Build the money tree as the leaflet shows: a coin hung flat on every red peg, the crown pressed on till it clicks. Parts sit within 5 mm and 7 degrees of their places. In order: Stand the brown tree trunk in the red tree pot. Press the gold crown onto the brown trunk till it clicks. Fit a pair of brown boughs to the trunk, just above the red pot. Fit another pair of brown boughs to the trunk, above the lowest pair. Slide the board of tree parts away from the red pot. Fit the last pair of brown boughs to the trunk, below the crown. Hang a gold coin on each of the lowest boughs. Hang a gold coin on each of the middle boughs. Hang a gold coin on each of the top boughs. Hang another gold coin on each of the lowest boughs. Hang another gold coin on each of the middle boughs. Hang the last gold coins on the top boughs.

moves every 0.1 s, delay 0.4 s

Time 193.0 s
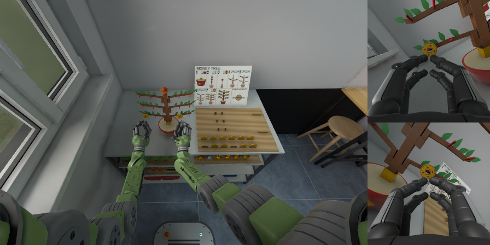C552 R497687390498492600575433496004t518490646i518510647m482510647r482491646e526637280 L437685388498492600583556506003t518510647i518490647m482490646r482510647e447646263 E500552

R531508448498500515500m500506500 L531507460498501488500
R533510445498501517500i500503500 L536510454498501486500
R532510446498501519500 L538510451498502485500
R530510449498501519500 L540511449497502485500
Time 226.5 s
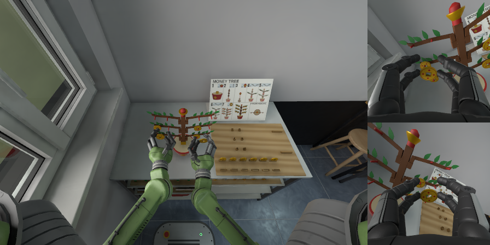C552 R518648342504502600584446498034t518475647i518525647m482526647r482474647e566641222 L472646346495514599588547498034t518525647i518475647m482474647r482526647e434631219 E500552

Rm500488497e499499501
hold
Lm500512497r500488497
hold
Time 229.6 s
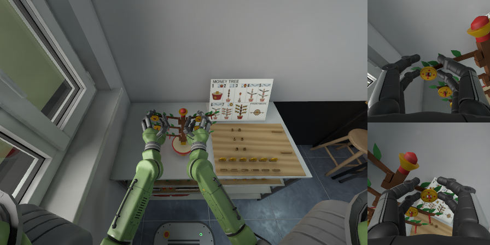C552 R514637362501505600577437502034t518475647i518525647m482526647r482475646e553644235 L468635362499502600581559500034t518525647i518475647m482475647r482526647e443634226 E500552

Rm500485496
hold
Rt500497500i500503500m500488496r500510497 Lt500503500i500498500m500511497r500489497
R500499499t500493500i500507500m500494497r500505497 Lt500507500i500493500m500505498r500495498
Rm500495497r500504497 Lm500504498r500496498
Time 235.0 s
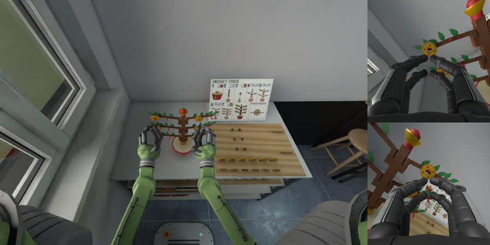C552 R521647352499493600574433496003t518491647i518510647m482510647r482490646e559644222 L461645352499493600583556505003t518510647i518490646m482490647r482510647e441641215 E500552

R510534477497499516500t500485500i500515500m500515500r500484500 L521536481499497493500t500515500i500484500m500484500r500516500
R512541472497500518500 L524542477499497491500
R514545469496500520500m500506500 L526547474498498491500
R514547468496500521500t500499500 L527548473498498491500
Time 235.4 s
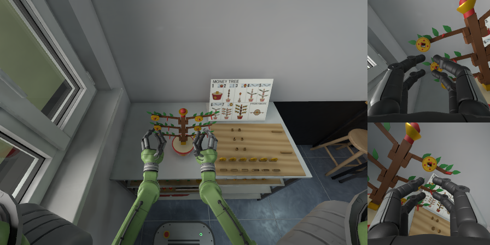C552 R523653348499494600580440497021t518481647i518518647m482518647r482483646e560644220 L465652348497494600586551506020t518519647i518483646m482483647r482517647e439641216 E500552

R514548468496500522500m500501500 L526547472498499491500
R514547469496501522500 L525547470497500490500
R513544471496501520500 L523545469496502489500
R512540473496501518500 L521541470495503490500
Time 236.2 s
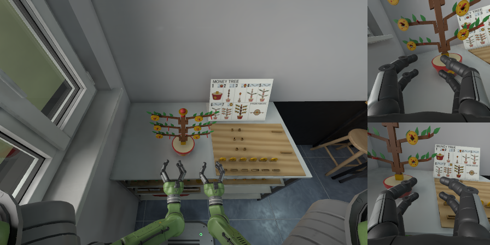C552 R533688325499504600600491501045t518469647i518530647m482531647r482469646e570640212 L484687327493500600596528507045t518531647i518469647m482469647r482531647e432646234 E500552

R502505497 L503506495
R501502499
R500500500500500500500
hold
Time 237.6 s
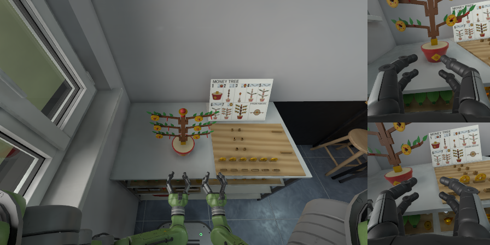C552 R537702316500508600599511499045t518469647i518530647m482531647r482469646e574640216 L491701316498508600599516500045t518531647i518469647m482469647r482531647e435647239 E500552

B503490500
B506479500
B509469500
R505502501 B512459499
B514451499
B516445499
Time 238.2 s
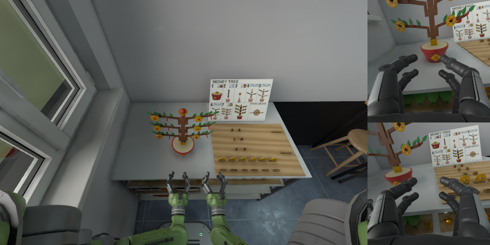C552 R538701317500508600599511499045t518469647i518530647m482531647r482469646e575641216 L492701317499508600599516500045t518531647i518469647m482469647r482531647e436647240 E500552

B517442499
B518440499
B518440500
B517443500
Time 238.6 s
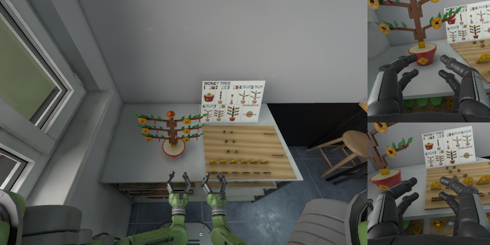C552 R538702316500508600599511499045t518469647i518530647m482531647r482469646e575640216 L492701317499508600599516500045t518531647i518469647m482469647r482531647e436647240 E500552

B515447499
B513454499
B511461500
B509471500
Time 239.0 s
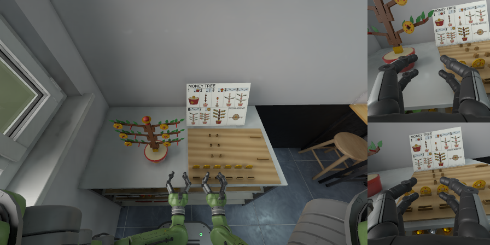C552 R537702316500508600599511500045t518469647i518530647m482531647r482469646e573641216 L491701316499508600599516500045t518531647i518469647m482469647r482531647e434647239 E500552

B506482500
B502493500
hold
hold
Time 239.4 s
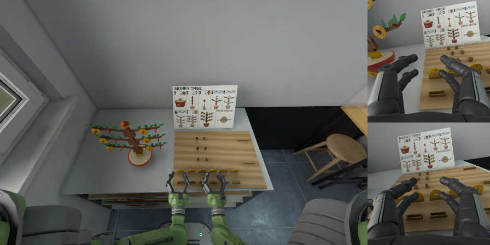C552 R536702316499508600599512500045t518469647i518530647m482531647r482469646e574640216 L491701316498508600599517500045t518531647i518469647m482469647r482531647e435647239 E500552

hold
hold
hold
hold
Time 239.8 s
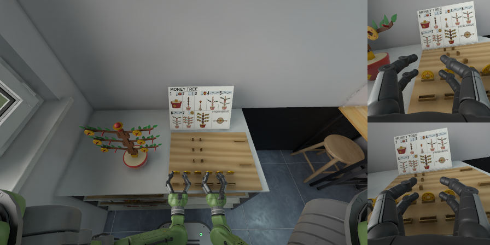C552 R536702316499508600599511500045t518469647i518530647m482531647r482469646e573641215 L490701316498508600599516500045t518531647i518469647m482469647r482531647e433647239 E500552

hold
hold
hold
R498505504 L498505504
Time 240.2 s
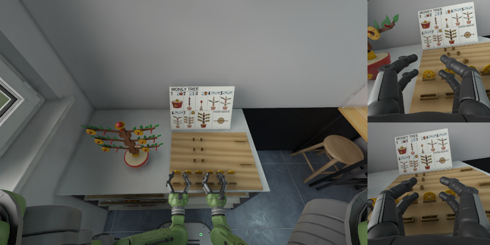C552 R537702316500508600599511499045t518469647i518530647m482531647r482469646e574641216 L492701317499508600599516500045t518531647i518469647m482469647r482531647e435647240 E500552

R498511509 L497512509
R498516513 L496517513
R497518515499499500500 L496519514
R498514514 L497516512499500500500
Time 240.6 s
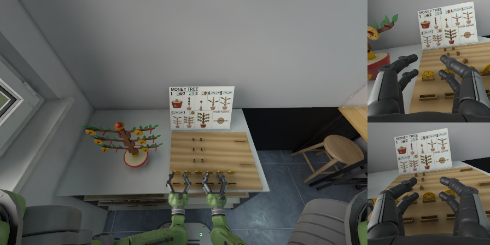C552 R537702316500508600599511499045t518469647i518530647m482531647r482469646e574640216 L491701316499508600599516500045t518531647i518469647m482469647r482531647e435647239 E500552

R499509511 L498510510
R499506509 L499506508
R500505507 L500504507
R500503504 L500503504
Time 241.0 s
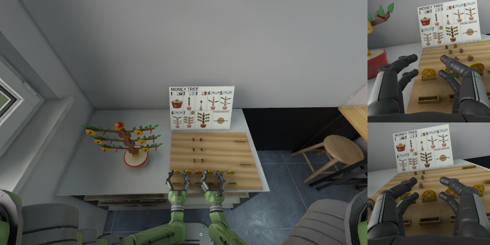C552 R536708321499508600599511500045t518469647i518530647m482531647r482469646e565644218 L490708321498508600599516500045t518531647i518469647m482469647r482531647e440648240 E500552

hold
hold
hold
hold
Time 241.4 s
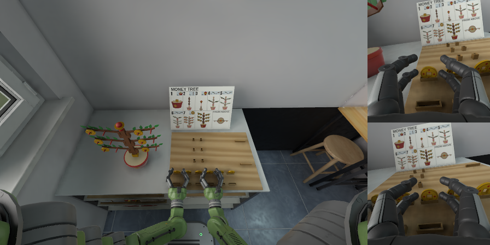C552 R536711326499509600599511500045t518469647i518530647m482531647r482469646e560646221 L490711325498508600599516500045t518531647i518469647m482469647r482531647e444649241 E500552

Rt500504500i500496500m500496500r500503500 Lt500496500i500504500m500505500r500495500
Rt500505500i500495500m500495500r500504500 Lt500495500i500505500
Rt500505500m500495500r500504500 Lt500495500i500505500
Rt500502500r500502500 Lt500495499i500507499m500508498r500492498
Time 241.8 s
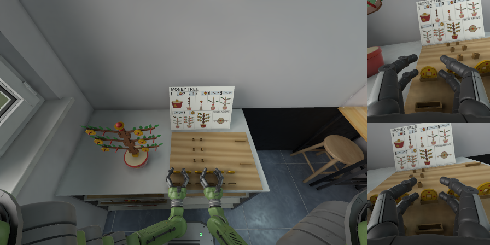C552 R536711326499509600599511500045t518469647i518530647m482531647r482469646e559646221 L490711326498509600599516500045t518531647i518469647m482469647r482530647e444649241 E500552

Rt500507498i500489497m500489497r500511498 Lt500499500i500501500m500502499r500498500
Rt500501500i500499500m500498500r500503500 Lm500502499
R500498500t500499500m500499500r500503500 L500498500
R500492500t500497501 L500492500r500497499
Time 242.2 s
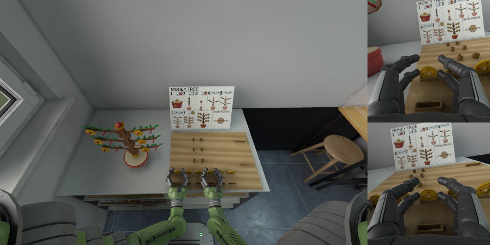C552 R536711326499509600599511500036t518474647i518526647m482527647r482472646e559646221 L490711326498509600599516500035t518525647i518474646m482473647r482527647e444649241 E500552

R499485499500500501500r500504500 L499485499500500501500m500503500
R498477496501500502500 L498478496500500502500r500496499
R496470494501500505500r500504500 L496471494501500504500
R493466493501501509500m500497499r500504499 L490467494502501507500m500504499
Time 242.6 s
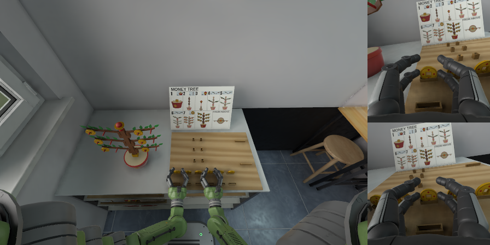C552 R536711326499509600599511500032t518476646i518523646m482526647r482473647e559646221 L490711326498509600599516500034t518525647i518475646m482473647r482527647e444649241 E500552

R490466494502501511500r500504499 L486468494502501509500r500496499
R491474496501501510500m500496499r500504499 L488475495502501508500m500505499
R494483498501501507500r500504499 L492483497502500505500
R497492499m500495499 L496492499501500503500m500505499r500495499
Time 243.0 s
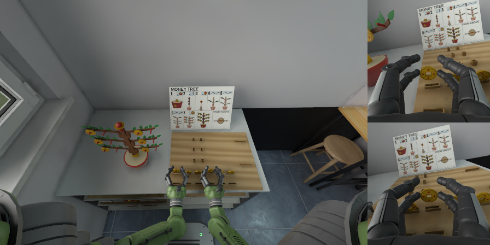C552 R535702325499509600599515500034t518475647i518524647m482527647r482474647e564643215 L489702324498509600598519500034t518525647i518475646m482473647r482526647e437648237 E500552

Rr500505499
hold
Rm500494499
Lm500506499r500494499 B500501500
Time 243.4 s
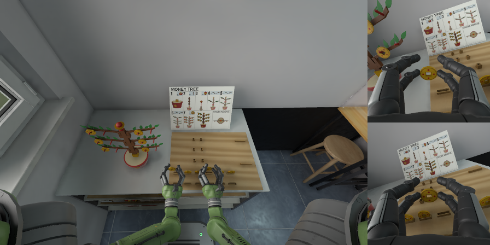C552 R532691323499507600596529499034t518475647i518524647m482527647r482474647e573640214 L484691323498507600595530499034t518525647i518475646m482474647r482526647e428645233 E500552

B498508500
R500500500m500494498r500505498 Lm500506498 B495521500
Rm500493498 Lr500494498 B491534500
Rr500506498 Lm500506498 B489544500
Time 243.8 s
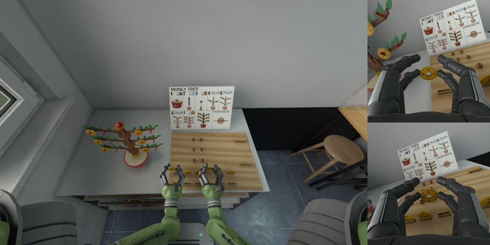C552 R532690323499507600596529499034t518475647i518524647m482527647r482474647e573640214 L484691323499507600595531499034t518525647i518475646m482474647r482526647e427645232 E500552

B487552501
Lm500507499r500493499 B486557501
Rm500493499 B485559500
B486557500
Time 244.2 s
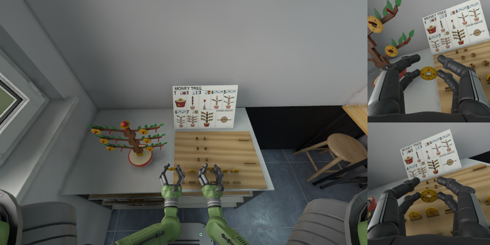C552 R530691323499507600596529499034t518475647i518524647m482526646r482474647e572640214 L482691322498507600595531499034t518525647i518475646m482474646r482526647e426645232 E500552

Rr500507499 Lr500493498 B487552500
B488545501
B491535500
Rm500492498r500508498 Lm500508498r500493498 B494523500
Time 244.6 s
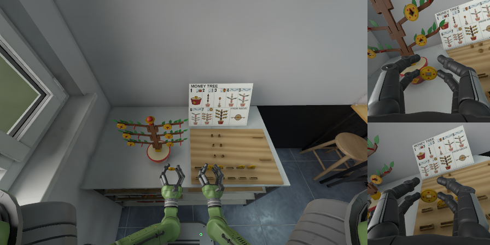C552 R532690323499507600596529499034t518475647i518524647m482526647r482474646e577640215 L485691323499507600595530499034t518525647i518475646m482474647r482526647e431645233 E500552

B498510500
Lr500492498
Rr500508498
Lm500509498
